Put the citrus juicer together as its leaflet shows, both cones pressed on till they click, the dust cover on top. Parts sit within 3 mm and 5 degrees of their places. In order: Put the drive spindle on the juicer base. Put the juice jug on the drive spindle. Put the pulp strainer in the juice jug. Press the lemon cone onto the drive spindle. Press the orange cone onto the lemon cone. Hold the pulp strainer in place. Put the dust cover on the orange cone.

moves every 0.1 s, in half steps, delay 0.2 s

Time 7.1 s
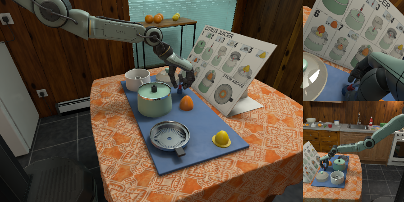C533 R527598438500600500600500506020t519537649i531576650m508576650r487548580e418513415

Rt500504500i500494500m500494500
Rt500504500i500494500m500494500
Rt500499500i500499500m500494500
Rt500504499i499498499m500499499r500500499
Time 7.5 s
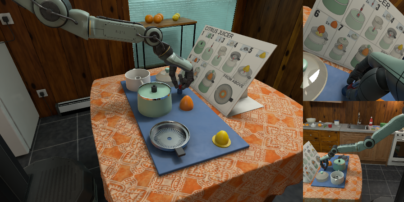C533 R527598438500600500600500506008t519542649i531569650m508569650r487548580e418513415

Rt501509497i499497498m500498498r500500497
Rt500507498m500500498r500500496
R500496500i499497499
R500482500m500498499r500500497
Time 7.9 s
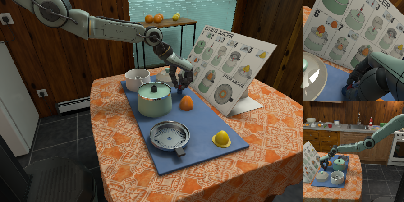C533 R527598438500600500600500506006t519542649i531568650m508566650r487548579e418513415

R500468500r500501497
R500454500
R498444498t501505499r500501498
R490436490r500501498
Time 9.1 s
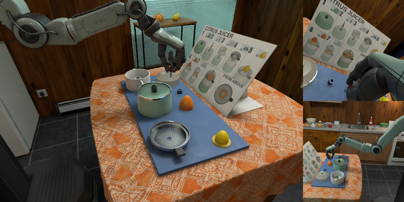C533 R511569423501600500600499505005t520543649i532568650m508567650r486551570e395530406

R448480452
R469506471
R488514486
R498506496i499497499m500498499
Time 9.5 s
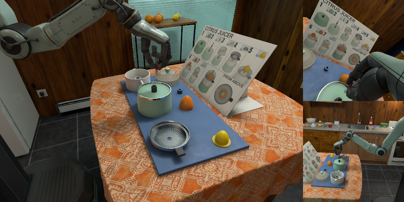C533 R499562411501600500600499506005t520543649i532568650m508567650r486551570e387534402

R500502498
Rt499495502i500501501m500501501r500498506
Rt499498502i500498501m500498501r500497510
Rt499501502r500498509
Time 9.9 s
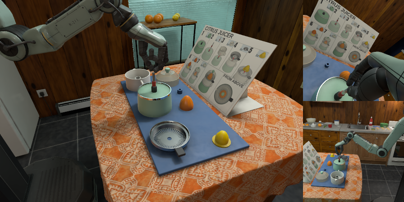C533 R497564410500600500600500506000t520549647i530564649m508564649r486551570e386535401

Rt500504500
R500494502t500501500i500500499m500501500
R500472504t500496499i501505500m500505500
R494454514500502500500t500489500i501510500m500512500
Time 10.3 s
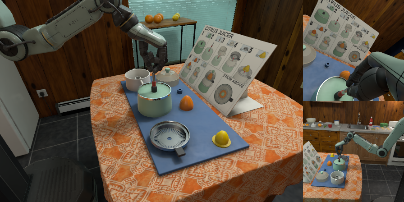C533 R497564410500600500600500506000t519548649i530562650m508562650r487548579e386535401

R476466553500508500500t500487500i500515501m500515500
R457488591500514500500t500490500i500512500
R447502610500516500500
R445504614500516502500t500498500
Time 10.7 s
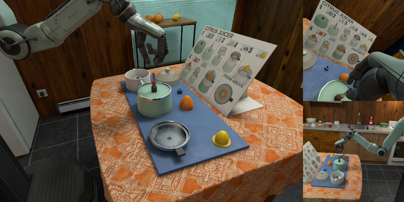C533 R494557417500600500600500501019t519537649i531574650m508576650r487548580e384535406

R447506612500516502500
R449514608500516502500
R453530599500514500500
R461550587500512500500
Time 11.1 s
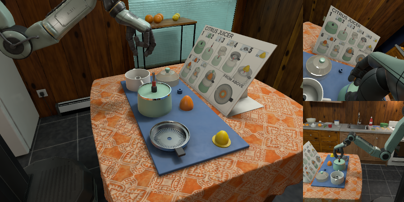C533 R483557439500600500599500490026t519534649i531579650m508579650r487548580e379537412

R472574563502508502500
R481586539502504502500
R490576516
R498554504
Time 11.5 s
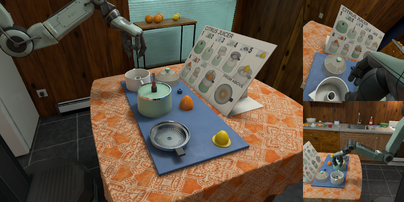C533 R474568458500600500598500480026t519534649i531579650m508579650r487548580e374537417

R500528498
hold
R500500500
hold
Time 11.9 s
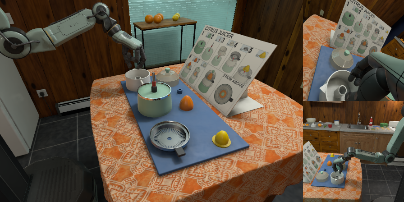C533 R473581461500600500598500480026t519534649i531579650m508579650r487548580e372538416

Ri500501500
Rt500489502i500515501m500506501r500500502
Rt499464501i500542496m500529500r499503518
Rt499442491i499557487m499549493r497533548
Rt499440480i497556478m497560482r496578550
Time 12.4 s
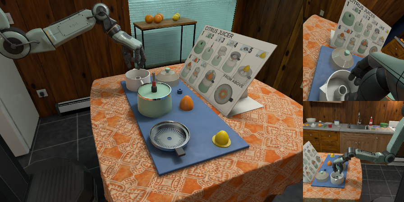C533 R473581461500600500598500480053t519520651i531597651m508588651r486548585e371538416

Rt499458478i496533482m497547479r497594524
Rt500478483i497518487r500573494
Rt501492491m499511491r502531490
Rm500504496r501514492
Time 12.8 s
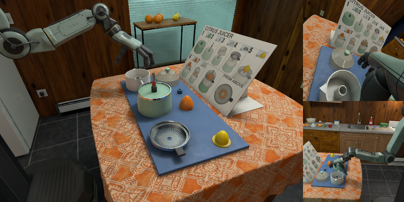C533 R473581461500600500598500480115t518461632i528650630m506649632r482633634e371538416

hold
R502504500t500502501i500498502m500498502r500501501
R508520504t500506504i500495505m500494506r500495506
R514538508t500508509i500492508m500491509r500491509
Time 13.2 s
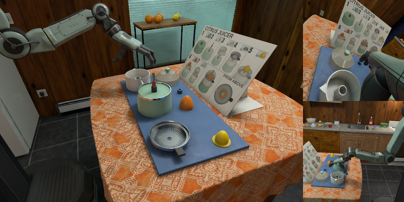C533 R473581461500600500598500480115t519456626i527655626m505655627r484655623e371538416

R510550506t500511510i500490510m500490510r500489509
R504552502t500510508i500492507m500493506r500495504
R500544500i500495502m500498500r500496504
R498532500t500496498i500497502m500498501r500499501
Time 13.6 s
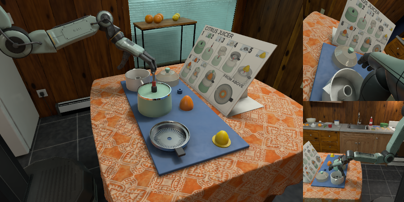C533 R475591462499600500598501480115t519468636i527644637m505644638r484644634e373538417

R498516500t500498499i500497503m500497503r500497502
Rt500500499i500498503
Rt500503501
Rt500504502i500498501m500499501r500499501
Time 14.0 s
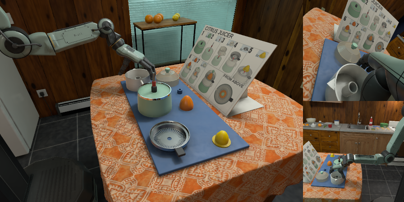C533 R475596462500600500598500480115t519468637i527641639m505642640r484642635e372538417

Ri500496502m500498502r500499501
Rt500505503i500494504m500494504r500496503
Rt500504503r500495504
Rt500504502i500495503m500494503r500495503
Rt500503502i500494503m500495503r500495503
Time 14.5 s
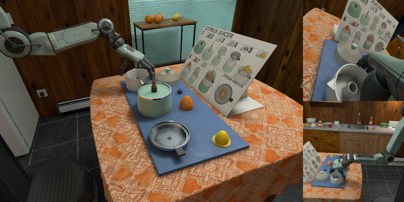C533 R475596462500600500598500480115t519474640i527636643m505637644r484639638e372538417

Rt500503501i500499500m500495503r500495503
Rt500502502m500495503r500496503
R500502500t500503502m500495502r500496503
Rt500504503i500501500m500499500r500495503
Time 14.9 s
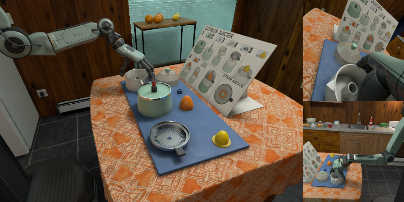C533 R475595462500600500598500480115t519478642i527633645m505631647r484633641e372538417

Rt500506503m500500499r500494502
Rt501506503i500501500r500494501
Rt501505503r500495500
Rt500504502r500494500
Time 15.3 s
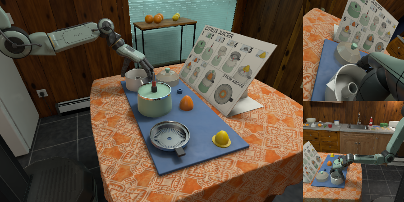C533 R475596462500600500598500480115t519483646i527634644m505630647r484626645e372538417

Ri500496501r500503500
Rt500511503i500493503m500497501
R500500500t500520504i500490503m500495501
R500498500t500521504i500490503m500493501r500500501
R500494500i500490503m500493501r500497501
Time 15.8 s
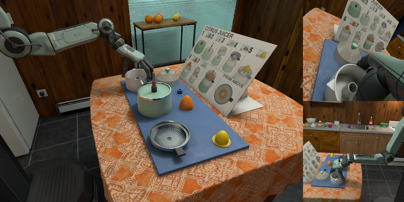C533 R475596462500600500598500480115t520488647i527632645m505630647r484627645e372538417

R502482500t500515503m500492501
R500462500i499490504
R500442500m500491501
R500414500
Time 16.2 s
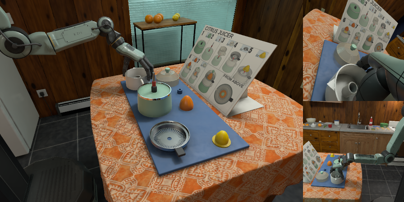C533 R475591462500600500598500480115t520490648i527631645m505630647r484625646e372538417

R504394494
R511388478500498500500
R519396455498496500500
R528416429498494502500
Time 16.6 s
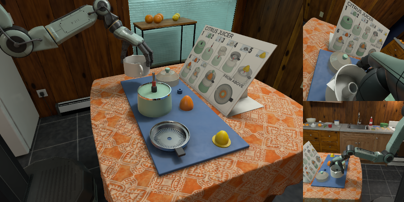C533 R476570460501600501598499480115t520489648i527631645m505630647r484625646e375537418

R535434411500492502500
R541448399500490500500
R543454395500490500500
R543456397498490500500
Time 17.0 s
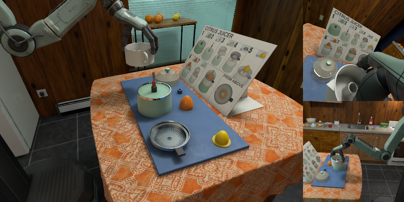C533 R484554441500600500599500487115t520489648i527631645m505630647r484625646e381536413

R541458399498490500500t499516503m501493501
R539470401498492500500
R535488413498492500500
R522514445
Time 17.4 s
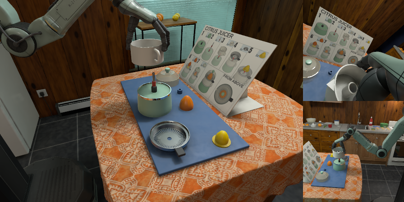C533 R492547421500600500600500494115t520489648i527631645m505630647r484625646e387534408

R507532478
R500524498500500498500
hold
hold
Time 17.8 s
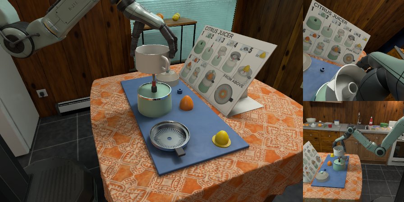C533 R496550411499600500600501497115t519489648i527631645m505630647r484625646e390533403

hold
R502520502
R502542504
R500552502i499491502m501492501
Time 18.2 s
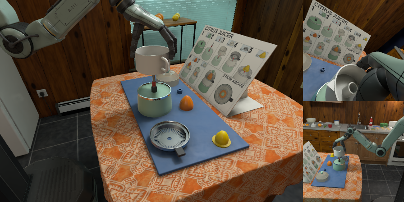C533 R496552411500600500600500497115t519489648i527631645m505630647r484625646e389533403

R500552500
R500552500
R500550500
R498540500
